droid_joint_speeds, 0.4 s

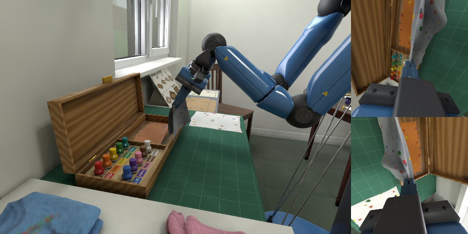R joints -23 24 101 -11 -98 -72, 615 -38 185, 48 -1 -88, 88 1 48, 2. L joints -11 20 107 -6 -99 -80, 613 130 184, 48 0 -88, -88 -1 -48, 2. Torso joints 640. Base. Camera 458 857 391, 20 -92 -33, -97 -23 4

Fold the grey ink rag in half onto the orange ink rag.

[0.21, 0.35, -0.61, 0.10, 0.30, -0.13, 1.00, -0.02, 0.41, -0.70, -0.01, 0.30, 0.05, 0.97, 0.000, 0.000, 0.000, 0.000]
